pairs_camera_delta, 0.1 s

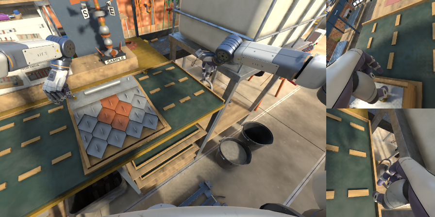R 221 -170 696, 0 65 76, -3 -76 65, 6, tips 15 32 124, 15 62 125, 6 44 75, -10 40 66, -21 39 60. L -447 -43 595, 0 65 76, 38 -70 60, 16, tips 11 -26 123, 15 -72 125, 6 -44 74, -10 -40 66, -21 -39 59. Base. Camera 558, 0 -65 -76

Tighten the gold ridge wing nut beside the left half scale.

R: position x=+0 y=+0 z=+2 rotation rx=-0.1 ry=+0.0 rz=+0.0 grip=+1 thumb thumb_x=+0 thumb_y=+0 thumb_z=+0 index index_x=+0 index_y=+0 index_z=+0 middle middle_x=+0 middle_y=+0 middle_z=+0 ring ring_x=+0 ring_y=+0 ring_z=+0 little little_x=+0 little_y=+0 little_z=-1 | L: position x=+18 y=-14 z=+15 rotation rx=+0.1 ry=-0.1 rz=+0.0 grip=+1 thumb thumb_x=+6 thumb_y=+2 thumb_z=+1 index index_x=+0 index_y=+1 index_z=+0 middle middle_x=+0 middle_y=+0 middle_z=+0 little little_x=-1 little_y=+0 little_z=+0 | base forward=+0 left=+0 turn_left=+0.0
